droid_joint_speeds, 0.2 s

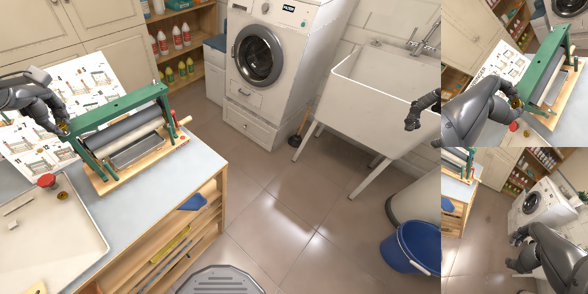R joints 96 98 -69 121 100 -76 5, 335 -397 1162, 0 0 -100, 94 34 0, 33, tips 15 23 125, 24 70 126, 6 71 126, -10 40 66, -21 39 60. L joints 39 74 -17 122 61 -91 46, 415 387 1102, 0 1 -100, -97 -23 0, 18, tips 15 -30 124, 24 -62 125, 6 -64 125, -10 -43 56, -22 -42 51. Torso joints 352. Base. Head 0 50. Camera 71 0 1439, 64 0 -77, 0 -100 0

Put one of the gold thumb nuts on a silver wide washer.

[0.00, 0.00, 0.00, 0.00, 0.00, 0.00, 0.00, 0.65, 0.000, 0.000, 0.000, 0.000, 0.000, 0.000, 0.000, 0.000, 0.000, 0.000, 0.000, 0.000, 0.000, 0.000, 0.000, -0.04, 0.00, -0.01, 0.00, -0.03, 0.04, 0.01, 0.96, 0.000, 0.000, 0.000, 0.000, 0.000, 0.000, 0.000, 0.000, 0.000, 0.000, 0.000, 0.000, 0.000, 0.000, 0.000, 0.000, 0.000, 0.000, 0.00, 0.00, 0.00]
